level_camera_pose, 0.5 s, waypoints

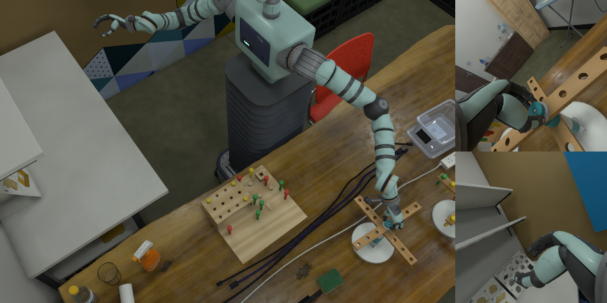R -550 1229 1282, -80 23 -55, -59 -15 80, 42, tips 13 12 104, 18 67 105, 3 67 105. L 574 1564 577, 0 100 1, -58 -1 81, 23, tips 15 -22 104, 19 -58 105, 3 -57 104. Base. Camera 1809, -2 87 50, 100 3 0
R363807571420523445441485580042t500500500i500500500m500500500 L644891394500600501442499581023t500500500i500500500m500500500 B500500500

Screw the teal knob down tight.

R363807571419522445441485580042 L644891394500600500461500592008t499473489i498519494m501507498
